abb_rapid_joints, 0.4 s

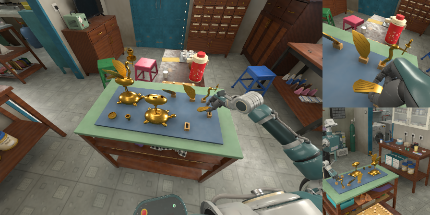R joints -7 64 6 111 59 -55 45, 505 -353 84, 14 37 -92, 94 -33 1, 6, tips 15 32 124, 16 62 125, 6 44 69, -10 40 62, -21 40 56. Torso joints 647. Base. Camera 128 -20 586, 64 -11 -76, -18 -98 0
MoveAbsJ [-6.7,64.4,6.3,111.3,58.6,-55.1,45.4], vmax, fine, tool0;
g_MoveTo 5.7;
Set_thumb [14.6,32.4,124.3];
Set_index [15.7,62.5,125.3];
Set_middle [6.0,43.8,69.2];
Set_ring [-9.8,40.0,61.5];
Set_little [-20.7,39.6,55.6];
Set_torso [647.5];
Set_base [0.0,0.0,0.0];

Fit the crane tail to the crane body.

MoveAbsJ [12.0,66.1,-3.3,119.1,57.8,-68.5,56.9], vmax, fine, tool0;
g_MoveTo 0.0;
Set_thumb [18.0,60.9,112.4];
Set_index [20.3,36.2,113.5];
Set_middle [6.0,43.9,65.9];
Set_ring [-9.8,40.5,58.3];
Set_little [-20.9,40.1,53.4];
Set_base [-0.1,0.1,0.0];
